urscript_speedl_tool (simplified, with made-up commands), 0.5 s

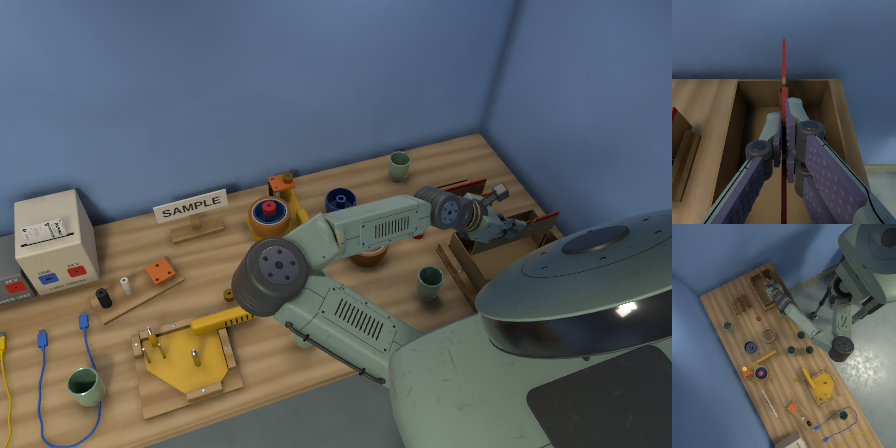R 396 889 761, 78 55 30, 35 1 -94, 2. Base. Camera 1031, 2 76 65, 100 -3 0

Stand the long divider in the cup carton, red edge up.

speedl(in_tool([-0.025, 0.000, 0.016, -0.01, -0.07, -0.01]), a=5)
rq_move(255)
set_base([0.000, 0.000, 0.000])
